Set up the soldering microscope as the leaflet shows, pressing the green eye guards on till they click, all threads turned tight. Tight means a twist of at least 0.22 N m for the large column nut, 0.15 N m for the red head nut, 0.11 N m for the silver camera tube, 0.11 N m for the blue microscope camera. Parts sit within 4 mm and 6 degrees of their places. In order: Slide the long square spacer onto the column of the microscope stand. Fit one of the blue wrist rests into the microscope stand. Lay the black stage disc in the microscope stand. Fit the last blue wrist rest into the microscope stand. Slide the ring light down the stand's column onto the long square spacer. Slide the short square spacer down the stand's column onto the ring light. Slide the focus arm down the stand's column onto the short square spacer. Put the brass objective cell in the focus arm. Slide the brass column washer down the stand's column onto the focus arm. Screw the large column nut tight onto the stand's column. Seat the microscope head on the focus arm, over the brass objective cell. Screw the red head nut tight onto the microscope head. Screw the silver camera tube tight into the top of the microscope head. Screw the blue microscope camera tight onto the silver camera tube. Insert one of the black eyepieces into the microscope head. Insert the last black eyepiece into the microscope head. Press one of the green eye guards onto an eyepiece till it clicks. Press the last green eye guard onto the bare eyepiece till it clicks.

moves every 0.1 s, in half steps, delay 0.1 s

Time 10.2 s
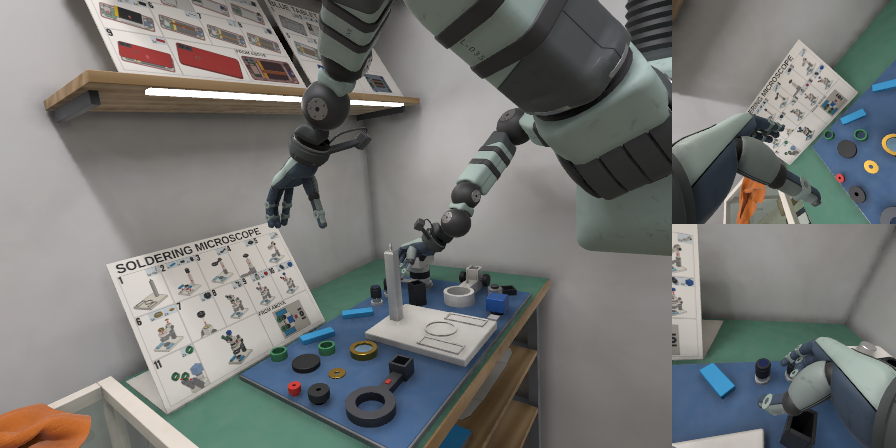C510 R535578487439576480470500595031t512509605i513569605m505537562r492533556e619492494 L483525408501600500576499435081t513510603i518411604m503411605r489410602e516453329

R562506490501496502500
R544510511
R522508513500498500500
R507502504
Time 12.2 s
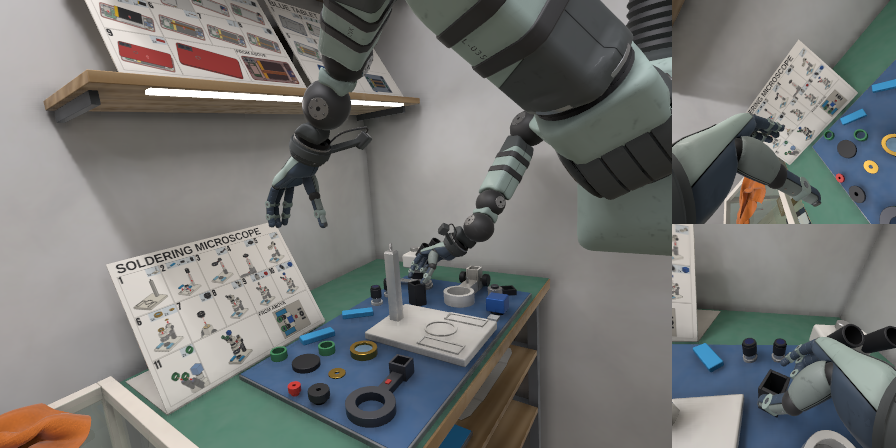C510 R545584488439576479467500595031t512509605i513569605m505537562r492533556e625496496 L483525408501600500576499435081t513510603i518411604m503411605r489410602e516453329

R502526499e494524502
R502518499
R502508499
hold
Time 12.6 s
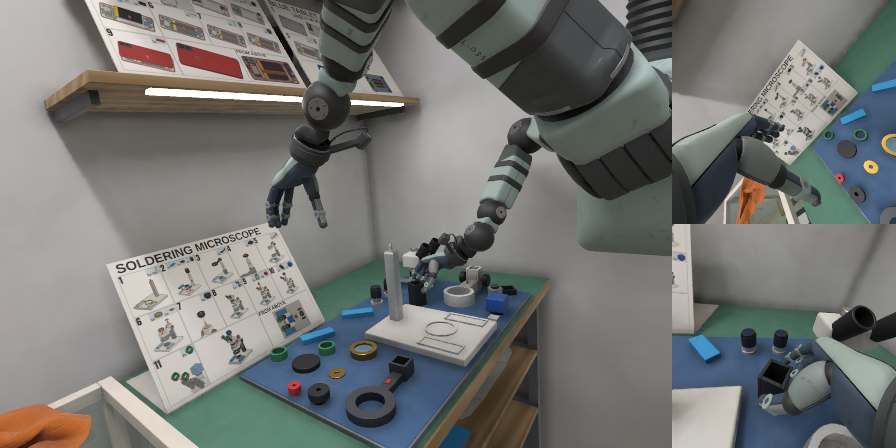C510 R545589488439576479468500595031t512509605i513569605m505537562r492533556e624499496 L483525409501600500576499435081t513510603i518411604m503411605r489410602e516453329

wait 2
Rt500505500i500496500
Rt500506500i500495500
Ri500495500
Rt500504500i500495500
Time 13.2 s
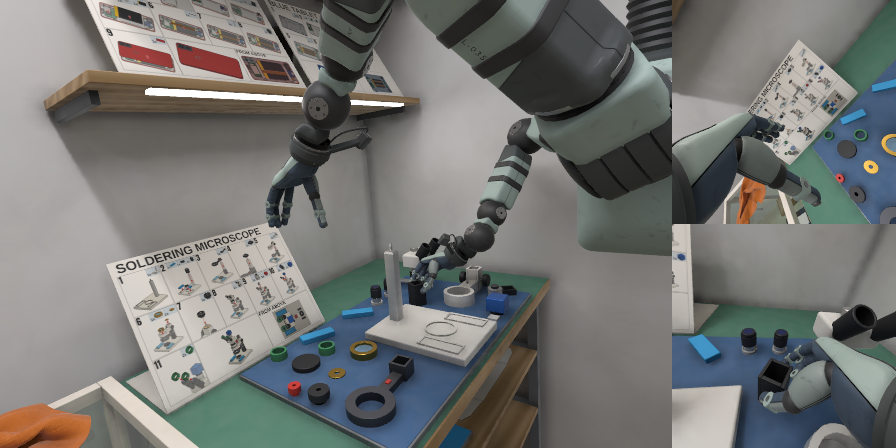C510 R545589488439576479467500595024t512514605i513565605m505537562r492533556e624499496 L483525408501600500576499435081t513510603i518411604m503411605r489410602e516453329

Rt500504500i500495500
Rt500504500i500495500
Rt500504500i500495500
Ri500497499
Rt501511498i501489498m500500498r500501498
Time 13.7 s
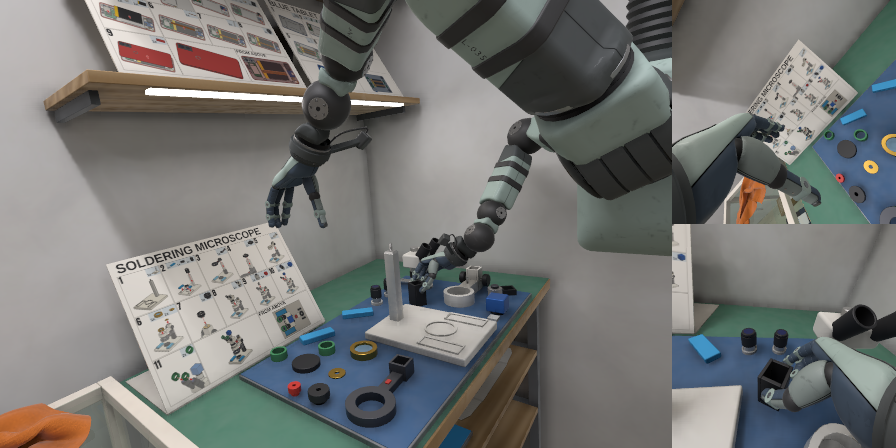C510 R545589488439576479467500595019t512517605i513561606m505537562r492533556e624499496 L483525408501600500576499435081t513510603i518411604m503411605r489410602e516453329

Rt501519495i502482495m500500497r500500497
R501492498t502521494i503480494
R501482498t502522493i503478493m500500497r500500498
R504464493498496501500r500500498
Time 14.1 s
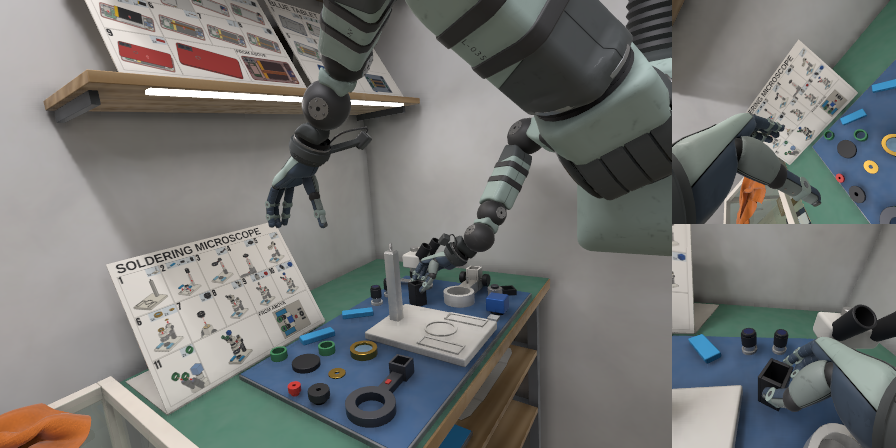C510 R545588488439576479467500595016t512519604i513560605m505537560r492534553e625498496 L483525409501600500576499435081t513510603i518411604m503411605r489410602e516453329

R508446482498492501500t502521494m500500497r500500498
R511434464500488500500r500500498
R512426449500482500500
R509422440500478500500m500500498r500500498
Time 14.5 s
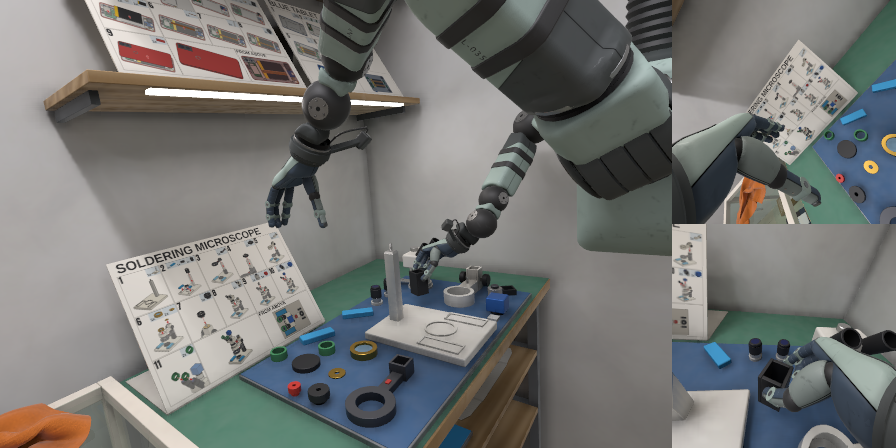C510 R547574481441576473459500591016t512519604i512559605m505537556r492534550e631489496 L483525409501600500576499435081t513510603i518411604m503411605r489410602e516453329

R504420437500478500500
R497416439500478500500
R488416445500476500500m500501498r500501499e503442481
R477414450500476500500e498440478
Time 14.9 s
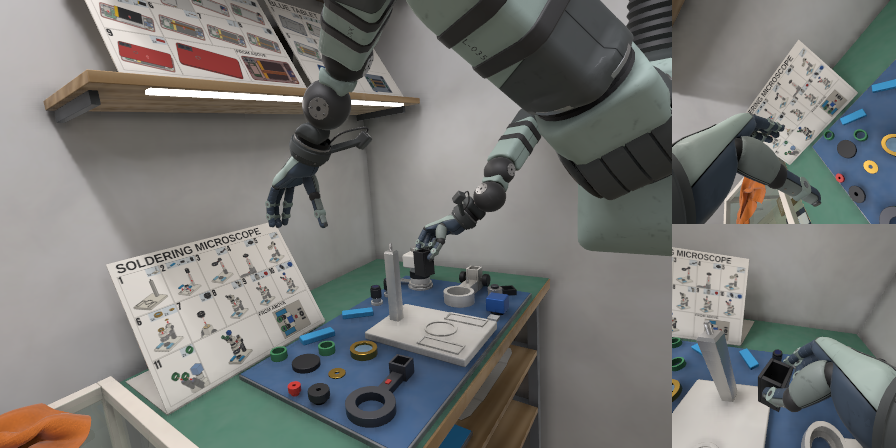C510 R546558469446576465446500584017t512519604i512559605m505537555r492534549e634476493 L483525408501600500576499435081t513510603i518411604m503411605r489410602e516453329

R468414457500478500500
R456416466500478500500r500501499
R442420476500478500500
R434444486500480500500
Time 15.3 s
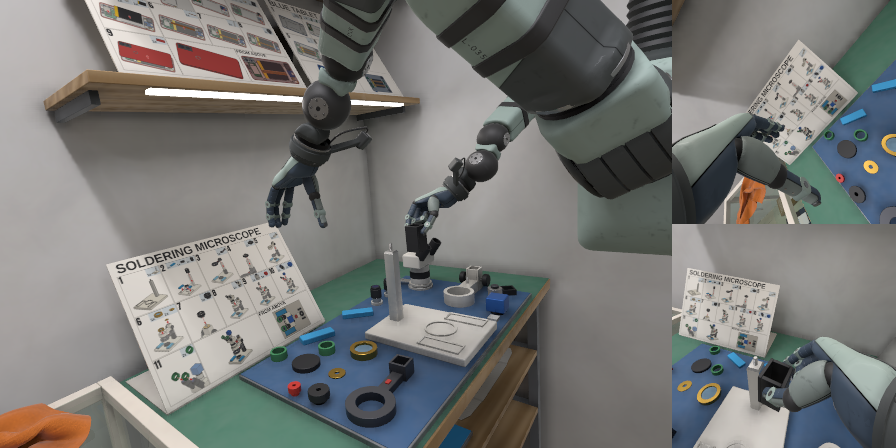C510 R536538460453576455431501572017t512519604i512559605m505538553r492535548e631463487 L483525408501600500576499435081t513510603i518411604m503411605r489410602e516453329

R435480496500482500500
R451512502500488500500
R478530502501494502500
R498528501
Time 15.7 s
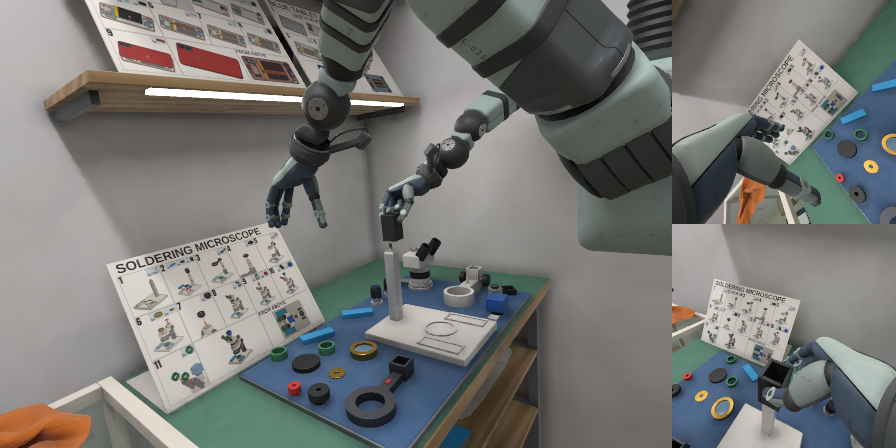C510 R526538459458576451425501566017t512519604i512559605m505538553r492536547e623465486 L482525408501600500576499435081t513510603i518411604m503411605r489410602e516453329

hold
hold
hold
hold
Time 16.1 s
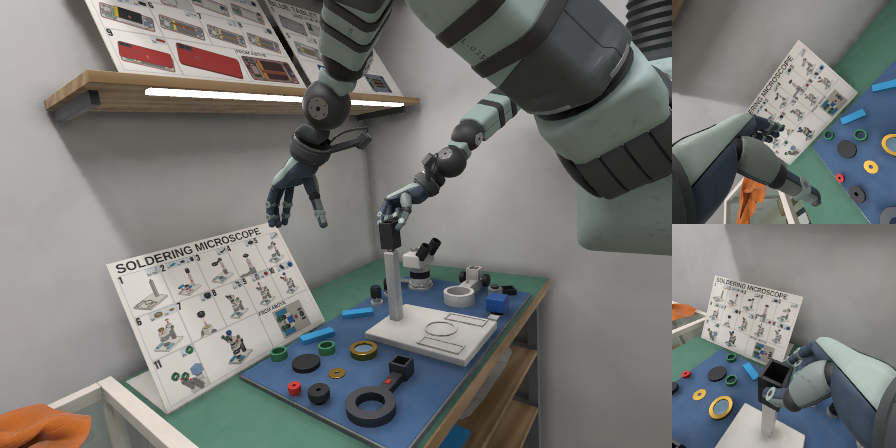C510 R526541459457576451424500565017t512519604i512559605m505538553r492536547e622466486 L483525408501600500576499435081t513510603i518411604m503411605r489410602e516453329

hold
R502500499
hold
hold
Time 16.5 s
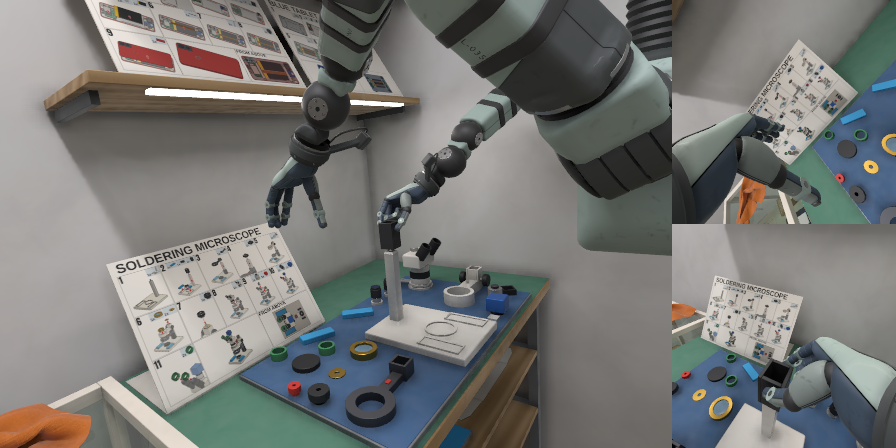C510 R526541459457576451424500566017t512519604i512559605m505538553r492536547e622466486 L483525408501600500576499435081t513510603i518411604m503411605r489410602e516453329

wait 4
Rt501521494r500501499
hold
hold
R501500498
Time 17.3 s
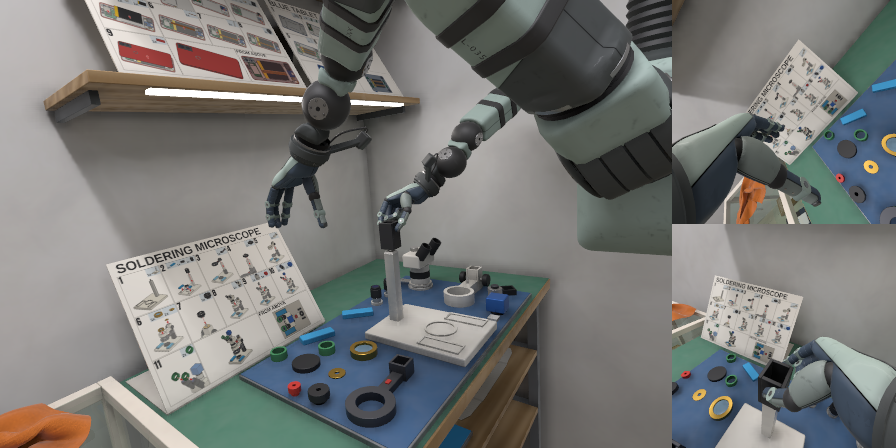C510 R526541459457576451424500566017t512519604i512559605m505538553r492536547e622466486 L483525408501600500576499435081t513510603i518411604m503411605r489410602e516453329

R501504498
R499508498501498502500
R502510499
R502510499
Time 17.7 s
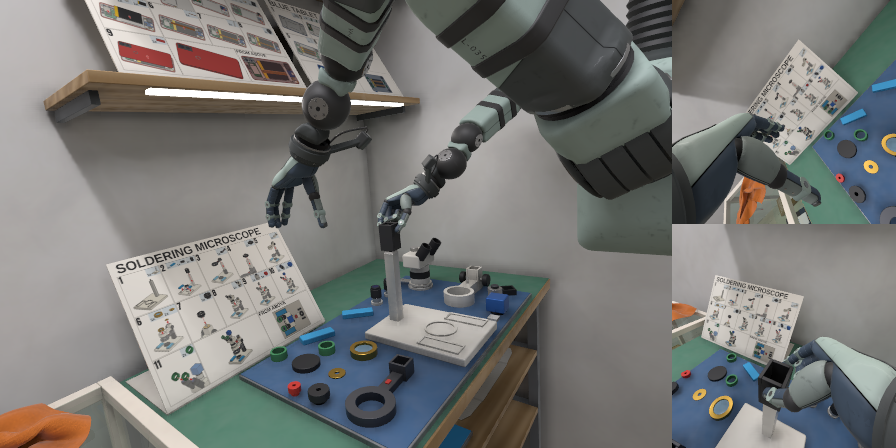C510 R526542459457576451424499565017t512519604i512559605m505538553r492536546e622467487 L483525408501600500576499435081t513510603i518411604m503411605r489410602e516453329

R502508499
R502508499
R504508499
R502508499
